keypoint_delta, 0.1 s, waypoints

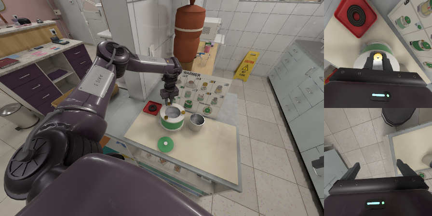R 516 357 61, 0 100 0, -83 0 55, 110. L 46 548 535, 0 100 0, 94 0 33, 24. Base. Head 34 48. Camera 693, 0 75 67, 100 0 0

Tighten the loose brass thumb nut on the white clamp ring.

R500500500500500500500499500 L501500501494500478505500520 B500500500
